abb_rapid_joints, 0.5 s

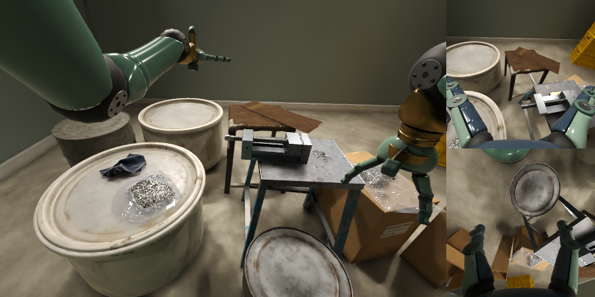R joints 51 -6 -56 69 33 -100 -35, 403 81 736, 0 0 -100, 0 100 0, 83, tips 0 -50 96, 0 49 97. L joints 21 42 25 67 39 -28 84, 465 590 851, 83 46 -31, 51 -86 7, 83, tips 0 73 79, 0 -72 81. Torso joints 307. Head 50 33. Camera 93 70 955, 54 64 -54, 77 -64 0
T_ROB_R: MoveAbsJ [51.0,-5.8,-56.3,69.2,33.3,-99.6,-34.8], vmax, fine, tool0;
T_ROB_R: g_MoveTo 83.2;
T_ROB_R: Set_thumb [0.0,-49.5,96.4];
T_ROB_R: Set_index [0.0,49.0,96.9];
T_ROB_L: MoveAbsJ [20.7,41.9,25.0,66.6,39.3,-28.3,83.7], vmax, fine, tool0;
T_ROB_L: g_MoveTo 83.2;
T_ROB_L: Set_thumb [0.0,73.2,79.0];
T_ROB_L: Set_index [0.0,-71.9,80.9];
Set_torso [306.6];
Set_head [50.0,32.6];

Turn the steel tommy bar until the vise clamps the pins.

T_ROB_R: MoveAbsJ [51.4,-5.4,-55.9,72.7,32.5,-101.7,-33.7], vmax, fine, tool0;
T_ROB_L: MoveAbsJ [21.0,41.1,27.6,69.3,38.9,-30.5,83.0], vmax, fine, tool0;
T_ROB_L: Set_thumb [0.0,73.5,79.1];
T_ROB_L: Set_index [0.0,-72.8,80.3];
Set_torso [256.7];
